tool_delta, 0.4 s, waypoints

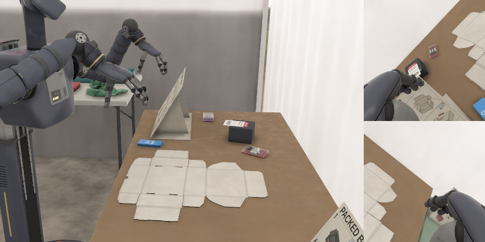R -165 356 1191, 14 99 0, 99 -14 -2, 96, tips 15 -12 123, 21 106 124, 4 106 125, -13 107 122, -28 104 102. L -135 405 1855, 0 100 0, -96 0 27, 96, tips 15 12 123, 21 -106 124, 4 -106 125, -13 -107 122, -28 -104 102. Base. Camera 1516, 0 33 94, 100 -1 0

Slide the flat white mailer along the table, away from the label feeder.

R505534633513486497500t500500500i500500500r500500500l500500500 L567412595506500497500 B500500500
